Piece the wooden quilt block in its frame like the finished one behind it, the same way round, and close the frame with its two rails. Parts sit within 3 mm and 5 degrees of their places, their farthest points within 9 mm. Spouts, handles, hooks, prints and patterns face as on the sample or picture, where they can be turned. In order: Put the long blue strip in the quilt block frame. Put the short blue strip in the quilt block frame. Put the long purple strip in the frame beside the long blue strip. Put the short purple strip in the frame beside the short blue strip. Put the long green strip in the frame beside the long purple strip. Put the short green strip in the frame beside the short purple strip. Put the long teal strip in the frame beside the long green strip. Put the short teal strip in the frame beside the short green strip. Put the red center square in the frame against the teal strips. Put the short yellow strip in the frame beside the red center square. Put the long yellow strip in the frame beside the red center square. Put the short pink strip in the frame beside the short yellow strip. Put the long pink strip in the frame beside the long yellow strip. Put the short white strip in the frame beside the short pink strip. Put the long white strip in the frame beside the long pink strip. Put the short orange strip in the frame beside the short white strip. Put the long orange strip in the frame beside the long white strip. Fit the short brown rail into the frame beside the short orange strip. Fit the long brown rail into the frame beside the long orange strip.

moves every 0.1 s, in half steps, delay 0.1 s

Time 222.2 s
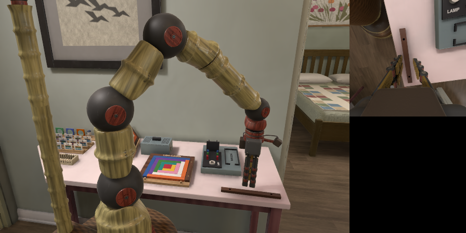C519 R569634447499600500528500596032e493504410

R501510497
R497500499500498500500
hold
hold
hold
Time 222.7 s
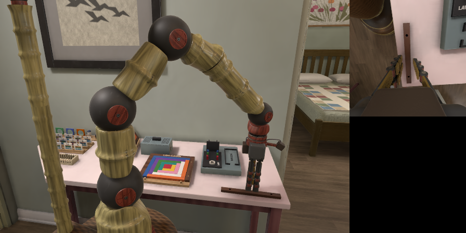C519 R571637446499600500522500598032e495505411

hold
hold
R496496501
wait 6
R497508499
R495518498
R495526498
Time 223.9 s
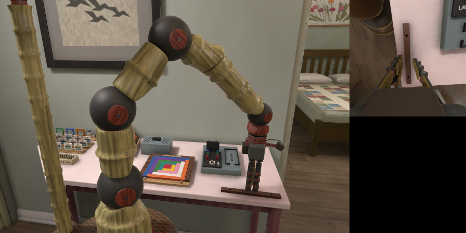C519 R571638446499600500522500598032e495505411

R497524499
R497518499
R497510499
hold
hold
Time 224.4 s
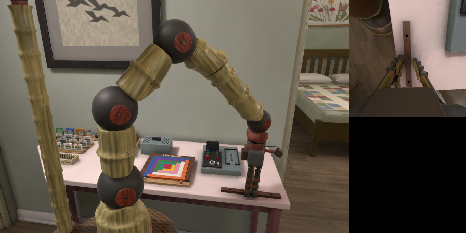C519 R570644446499600500522500598032e498507412

R498496501499500498481
hold
hold
hold
hold
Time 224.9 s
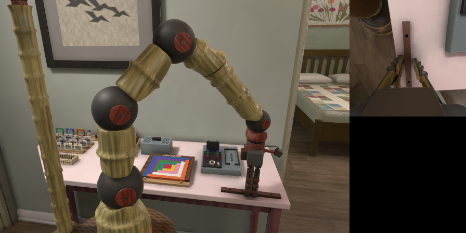C519 R570644446500600500522500598029e498507413

hold
hold
hold
R497496499502500499493
R497484499502500499504
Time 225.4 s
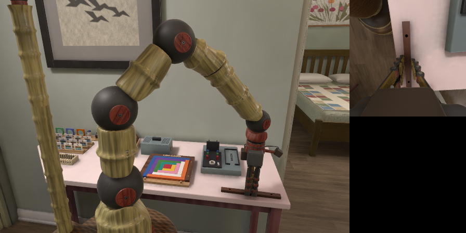C519 R570644446500600500522500598019e498507413

R496470499
R486452503
R470442506498498501500
R443442511
R417454516
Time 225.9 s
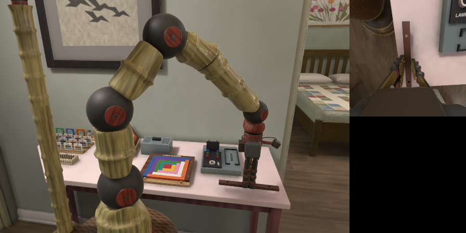C519 R566634447500600500521500598019e491504410

R401470521
R396484523
R392494524501498502500
R392498524
R392498524
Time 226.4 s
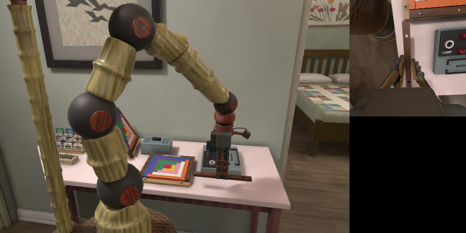C519 R541629453501600499521500598019e473499404

R394498523
R394498523
R394498523
R394500523501498504500
R394500523
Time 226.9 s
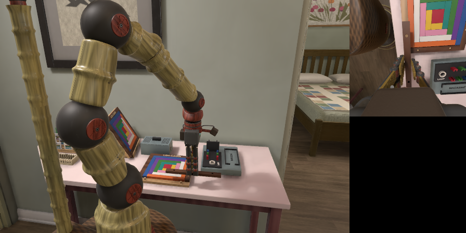C519 R513629460502600499521500598019e460497396

R396504523
R400510522
R417520518
R437526513
R463526508501498504500
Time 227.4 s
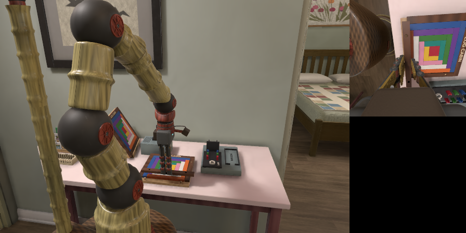C519 R488632465501600499520500598019e457498390

R484522501
R495512498
hold
hold
R501498497
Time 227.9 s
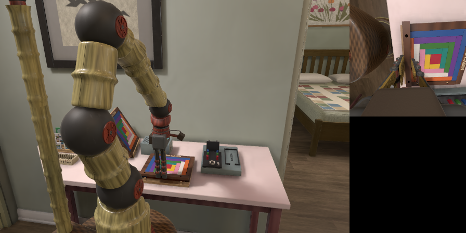C519 R485636466500600500519500598019e459498393

hold
hold
R504498499
hold
R503498497
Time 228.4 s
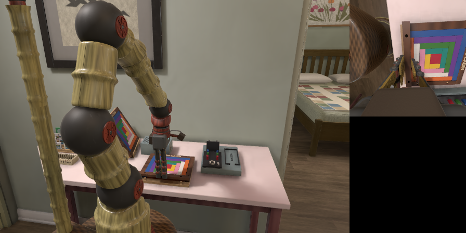C519 R485637466500600500519500598019e459498393

hold
hold
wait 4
R501498491
R499500485
R499502485
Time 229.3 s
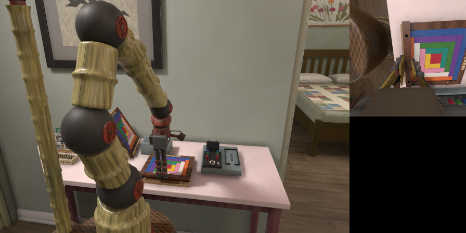C519 R485637466500600500519500598019e459498393

R499502490
R501502496
R502504499
R502504499
R502502499
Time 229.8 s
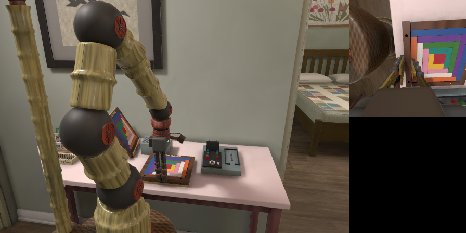C519 R485638464500600500519500598019e458498392

R501504497
R501504497
R501506497
R501504497499500498500
hold
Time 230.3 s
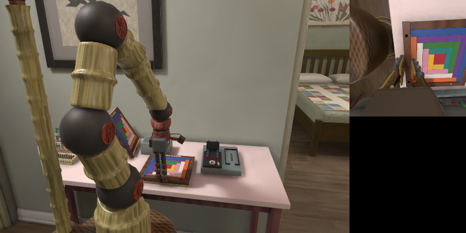C519 R485639464500600500519500598019e459498393

hold
R501498497500500500500
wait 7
R501498497500500500510
R501498497500500500506
hold
R501500497
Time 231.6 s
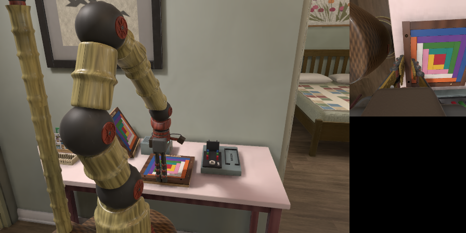C519 R485639464500600500519500598020e459498393

hold
R501494497
R501486497
R498484488
R494488470
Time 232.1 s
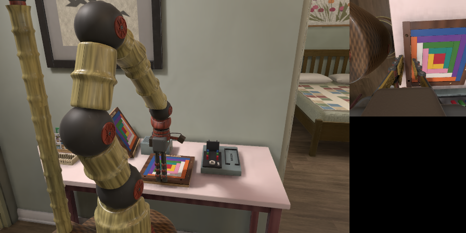C519 R485638464500600500519500598025e458498392

R493498468
R497506480
R500512494
R501514497
R501510497
